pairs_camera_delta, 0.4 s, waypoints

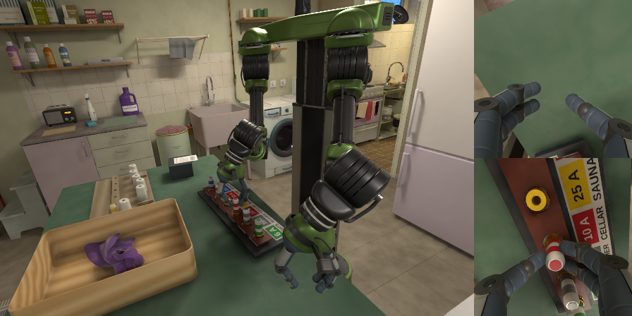R -7 146 829, 11 93 36, 96 -20 22, 16, tips 0 -17 145, 12 16 147, -12 17 147. L 136 242 484, 7 92 38, -100 6 5, 30, tips 0 24 145, 12 -23 147, -12 -23 147. Base. Camera 529, -7 -92 -38

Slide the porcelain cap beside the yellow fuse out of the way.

R: position x=-15 y=-39 z=-14 grip=+10 thumb thumb_x=+0 thumb_y=-5 thumb_z=+0 index index_x=+0 index_y=+6 index_z=+0 middle middle_x=+0 middle_y=+5 middle_z=+0 | L: position x=+0 y=+0 z=+0 rotation rx=-0.1 ry=+0.0 rz=+0.0 thumb thumb_x=+0 thumb_y=+0 thumb_z=+1 index index_x=+0 index_y=+0 index_z=+0 middle middle_x=+0 middle_y=+0 middle_z=+0 | base forward=+0 left=+0 turn_left=+0.0
